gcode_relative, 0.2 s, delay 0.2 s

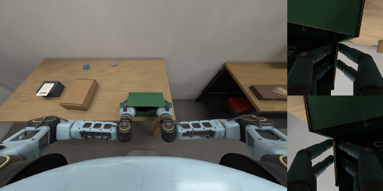R 423 -118 965, 90 -5 -44, 13 98 17, 1, tips 18 -9 129, 19 8 128, -19 9 129, -19 -8 129. L 423 92 965, 90 4 -44, -13 98 -16, 0, tips 19 9 131, 19 -7 129, -19 -10 130, -19 7 128. Base. Head 0 56. Camera 124 0 1494, 56 0 -83, 0 -100 0

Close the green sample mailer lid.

T1 G91 G1 X0.0 Y0.0 Z0.0 A0.0 B0.0 C0.0 S29.1
T1 M100 (thumb) 0.0 -17.2 1.2
T1 M100 (index) 0.0 15.9 2.1
T1 M100 (middle) 0.0 16.4 1.2
T1 M100 (ring) 0.0 -15.8 2.1
